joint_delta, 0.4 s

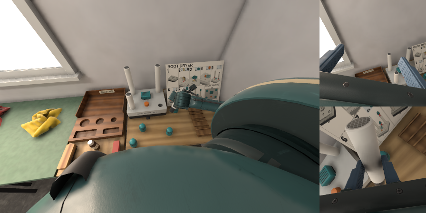R joints 5 57 -30 127 7 -90 -70, 409 -365 946, 52 -43 -73, -82 -50 -29, 34. L joints 69 39 -12 133 -115 88 9, 424 144 1418, 80 -57 -18, -59 -71 -38, 110. Torso joints 495. Base. Head -32 50. Camera 95 -40 1418, 54 -33 -77, -52 -85 0

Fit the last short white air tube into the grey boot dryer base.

R627405326432264495353491 B500500500
